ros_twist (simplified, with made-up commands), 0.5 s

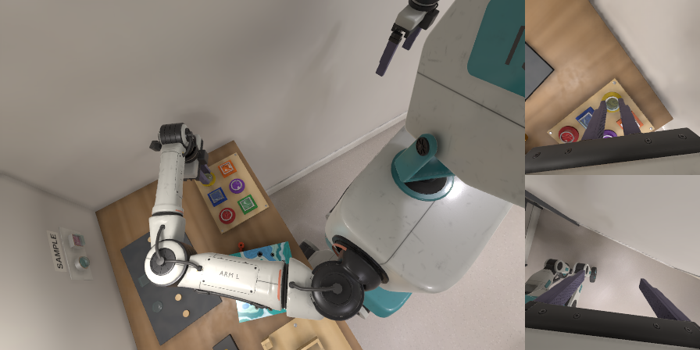R 308 -404 223, 0 0 -100, 0 -100 0, 128. L 533 228 37, -2 -2 -100, 69 -72 0, 28. Base. Camera 122 301 835, 32 -24 -92, -71 -70 -6

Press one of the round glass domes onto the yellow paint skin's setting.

right_twist: {linear: {x: 0.000, y: 0.000, z: 0.000}, angular: {x: 0.00, y: 0.00, z: 0.00}}
right_gripper: {position: 0.128}
left_twist: {linear: {x: -0.002, y: -0.001, z: -0.032}, angular: {x: 0.03, y: -0.02, z: 0.00}}
left_gripper: {position: 0.020}
cmd_vel: {linear: {x: 0.000, y: 0.000}, angular: {z: 0.000}}
